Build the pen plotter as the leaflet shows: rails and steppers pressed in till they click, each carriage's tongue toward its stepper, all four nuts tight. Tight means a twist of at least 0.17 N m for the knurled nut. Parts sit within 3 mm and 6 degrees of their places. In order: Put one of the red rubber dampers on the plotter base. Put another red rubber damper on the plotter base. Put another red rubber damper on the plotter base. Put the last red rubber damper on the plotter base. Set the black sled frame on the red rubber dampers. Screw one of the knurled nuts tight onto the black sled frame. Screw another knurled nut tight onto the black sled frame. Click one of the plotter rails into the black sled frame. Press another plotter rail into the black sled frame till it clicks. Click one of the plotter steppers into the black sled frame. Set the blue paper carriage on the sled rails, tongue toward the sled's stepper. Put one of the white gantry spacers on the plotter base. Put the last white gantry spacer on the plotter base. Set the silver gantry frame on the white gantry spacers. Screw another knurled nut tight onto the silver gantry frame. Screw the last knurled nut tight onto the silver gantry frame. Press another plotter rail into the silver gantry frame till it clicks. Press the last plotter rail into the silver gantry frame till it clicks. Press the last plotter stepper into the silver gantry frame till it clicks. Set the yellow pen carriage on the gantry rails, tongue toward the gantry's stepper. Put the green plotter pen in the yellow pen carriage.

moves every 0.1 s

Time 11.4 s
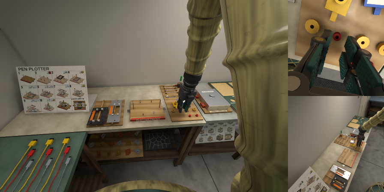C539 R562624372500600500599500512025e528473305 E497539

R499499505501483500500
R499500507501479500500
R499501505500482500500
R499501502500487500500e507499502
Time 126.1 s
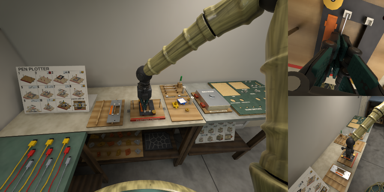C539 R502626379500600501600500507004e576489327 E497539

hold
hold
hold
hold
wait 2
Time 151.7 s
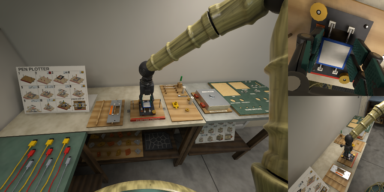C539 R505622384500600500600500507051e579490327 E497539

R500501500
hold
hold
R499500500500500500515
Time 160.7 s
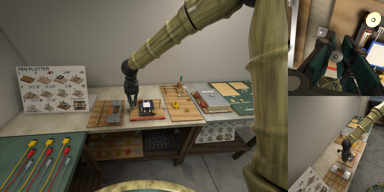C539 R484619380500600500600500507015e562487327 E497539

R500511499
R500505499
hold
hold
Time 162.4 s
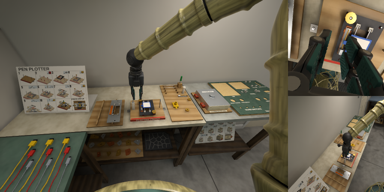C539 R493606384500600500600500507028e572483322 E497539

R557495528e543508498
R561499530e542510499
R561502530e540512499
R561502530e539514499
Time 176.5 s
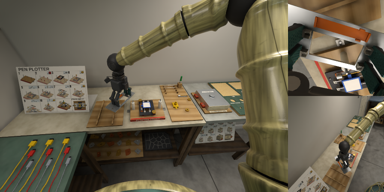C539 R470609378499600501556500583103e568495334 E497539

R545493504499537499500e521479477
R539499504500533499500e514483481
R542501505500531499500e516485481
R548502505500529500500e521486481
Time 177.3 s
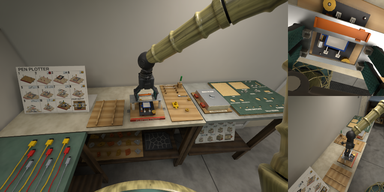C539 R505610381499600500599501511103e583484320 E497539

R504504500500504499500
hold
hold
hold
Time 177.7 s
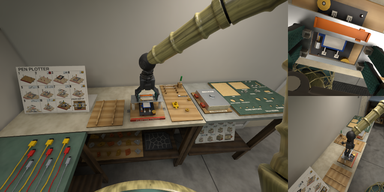C539 R506611381500600500600500507103e581483320 E497539

R499501500
R499504500
R500505500
R500504499
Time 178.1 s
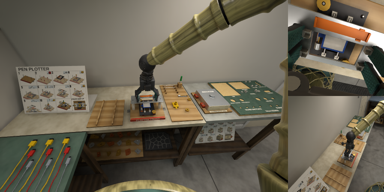C539 R506612381500600500600500507103e581484320 E497539

R500502499
hold
hold
R500503500
R500506499
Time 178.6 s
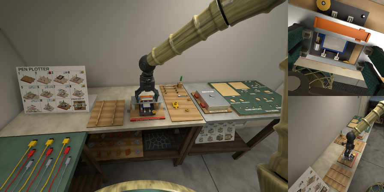C539 R506614381500600500600500507103e580484321 E497539

R499508499
R499506500
R500503500
hold
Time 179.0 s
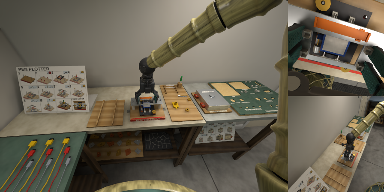C539 R506616381500600500600500507103e580485322 E497539

hold
hold
R500501500500500500514
hold
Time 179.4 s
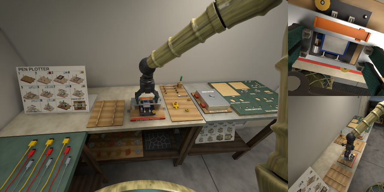C539 R506617381500600500600500507110e580485322 E497539

hold
hold
R499495499
R499489499e505498496
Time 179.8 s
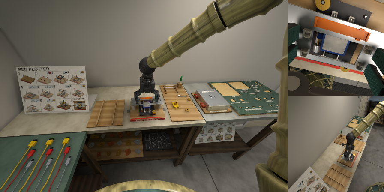C539 R505615381500600500600500507112e580485321 E497539

R500485500e506497495
R500485500e505497495
R500489500
hold
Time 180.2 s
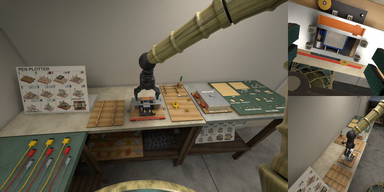C539 R506610381500600500600500507112e582483319 E497539

hold
hold
hold
R499493500500498500460
R502487500500495500460
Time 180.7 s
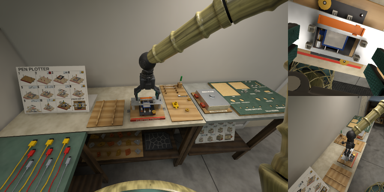C539 R505609381500600500600500509109e583483319 E497539

R513487499500486500460
R526490498500476500460e538510496
R544497498500469500464e555517494
R557504497500467500500e564523491
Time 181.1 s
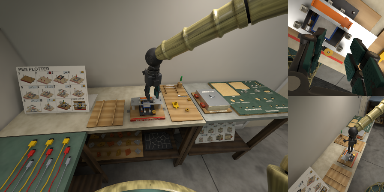C539 R517605380500600500592500540033e598486316 E497539

R562509497500469500500e564525487
R558510497500473500500e557525485
R550510497499473499500e550525486
R546510497500471499500e545525487
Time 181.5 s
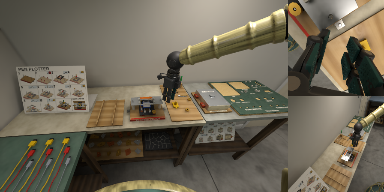C539 R541609379499600500566500575032e624497310 E497539

R549512497500470499500e546527483
R553513497500471499500e546530480
R552514497500470499500
R546515498500470500500
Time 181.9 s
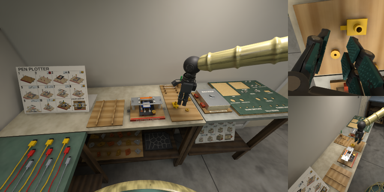C539 R561614378500600500532500595032e644510301 E497539

R532515499500472500500
R519515499500477499500e516519496
R507514499500486499500e506512502
R501513500e501506504
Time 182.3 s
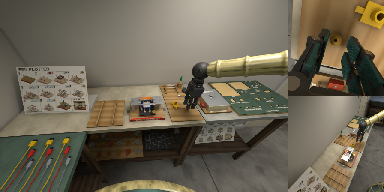C539 R573621377499600500493500600032e652519298 E497539

R499507500e499502503
hold
hold
hold
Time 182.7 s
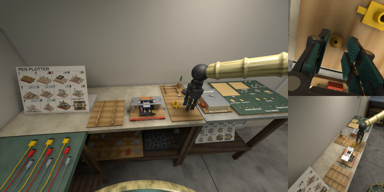C539 R573623377499600500493500600032e652520299 E497539

R499506500
R499513499
R500514499
R500511500
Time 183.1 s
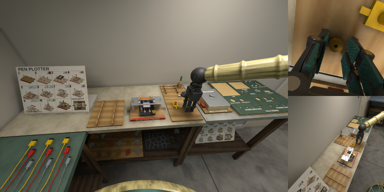C539 R573628377500600500493500600032e652521300 E497539

R500506500
R499502500
hold
hold
R499500500500500499468
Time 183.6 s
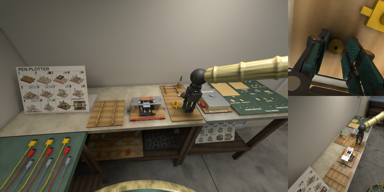C539 R573629377500600500493500600032e652521301 E497539

hold
R500499500500500500500
hold
hold
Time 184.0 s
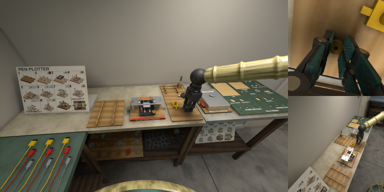C539 R573629377500600500493500600020e651521301 E497539

R499500500
hold
hold
hold
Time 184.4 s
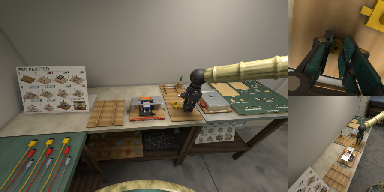C539 R573629377500600500493500600020e651521301 E497539

R499493500500497500500
R498484500500493500500e503500495
R493469499500485500500e502496493
R485457500500476500500e497490495
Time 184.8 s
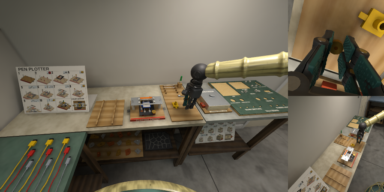C539 R571620377500600500476499597020e652520299 E497539

R469453501500464500500e488486505
R454460501499456499500e479486517
R442471502500453499500e470486527
R436482502500452500500e465490533
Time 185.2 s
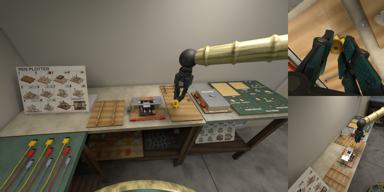C539 R551604378501600501422500563020e644514305 E497539

R436491501499453501500e464495536
R438497501499454501500e465500536
R441500501500453501500e466504535
R442501501500452501500
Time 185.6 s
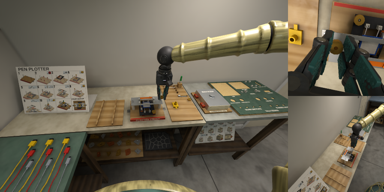C539 R525603378501600500400501497020e628512321 E497539

R440501501500458501500
R438501501500466501500e457505532
R438502501500469501500e455507531
R442504501500471501500e456508528
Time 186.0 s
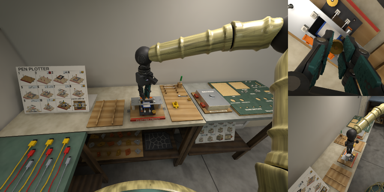C539 R499603379501600500415501447020e609514335 E497539

R451505501500474501500e463509523
R461506501500478501500e471509518
R475507501500485501500e481508513
R486506500500491501500
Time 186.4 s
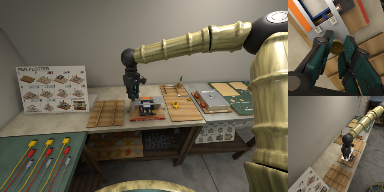C539 R484606379500600500433500426020e595517343 E497539

R494504500
hold
hold
hold
R501504500
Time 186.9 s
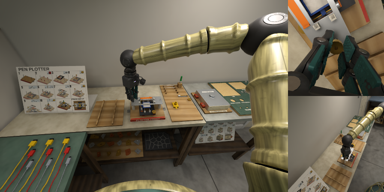C539 R483607379500600500434500424020e594518344 E497539

R501508500
R500510500
R499509499
R499506499
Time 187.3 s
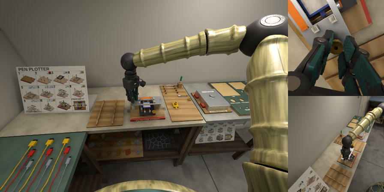C539 R483611379500600500434500425020e594520345 E497539

hold
hold
R500501500500523500500e496493497
R500500500500546500500
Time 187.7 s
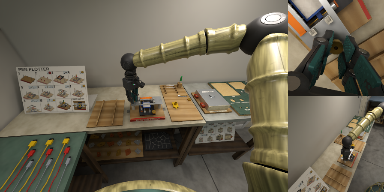C539 R483611379500600500425500434020e593518344 E497539

R500500500500554500500e489479491
R500500500500555500500
R500500500500555500500e486477489
R500500500500555499500
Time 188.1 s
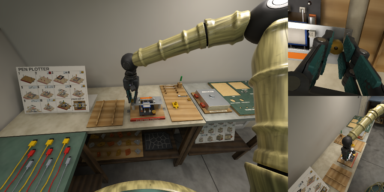C539 R484611380499600500402499521020e588508340 E497539

R500500500500554499500e482475487
R499500500500554499500
R499500500500555499500e478474485
R499500500500555499500
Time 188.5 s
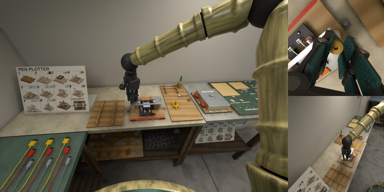C539 R483611380499600500448500586020e580497334 E497539

R500500500500555499500
R500500500500554499500e471474482
R500500500500555499500
R499500500500555498500e466476479
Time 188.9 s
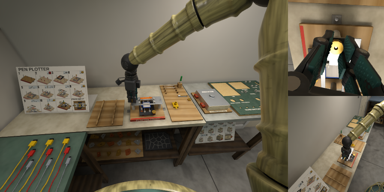C539 R484611380499600500528500596020e568486326 E497539

R499500500500555498500
R499500500501554499500
R500500500501555499500
R500500500501555499500
